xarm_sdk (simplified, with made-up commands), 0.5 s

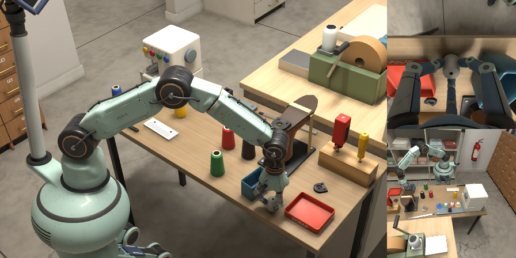R 306 -517 830, 0 0 -100, 50 86 0, 29, tips 0 -23 145, 20 11 146, -19 11 146. Base. Camera -588 -1104 2025, 54 56 -63, 68 -73 -7
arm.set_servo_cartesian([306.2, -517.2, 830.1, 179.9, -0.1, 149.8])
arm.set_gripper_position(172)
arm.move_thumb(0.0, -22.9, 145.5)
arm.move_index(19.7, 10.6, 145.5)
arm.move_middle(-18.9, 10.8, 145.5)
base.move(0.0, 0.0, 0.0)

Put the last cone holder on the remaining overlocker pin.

arm.set_servo_cartesian([314.0, -489.4, 908.7, 180.0, -0.1, 149.7])
arm.set_gripper_position(84)
arm.move_thumb(0.0, -9.4, 139.3)
arm.move_index(2.3, 0.7, 136.4)
arm.move_middle(-1.3, 1.6, 136.8)
base.move(-0.1, 0.0, 0.0)
